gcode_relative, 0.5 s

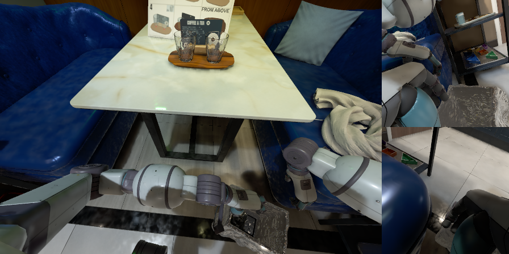R 575 -397 336, 23 -17 -96, -93 -33 -16, 62, tips 21 17 153, 30 99 155, 6 99 155. L 434 -195 343, -12 -32 -94, -40 88 -25, 62, tips 22 -16 153, 30 -99 155, 6 -99 154. Base. Camera 329 19 971, 59 16 -79, 26 -97 0

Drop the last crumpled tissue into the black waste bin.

T1 G91 G1 X0.0 Y0.0 Z0.0 A0.0 B0.0 C0.0 S62.5
T2 G91 G1 X-3.4 Y100.9 Z16.9 A0.0 B0.0 C0.0 S62.4
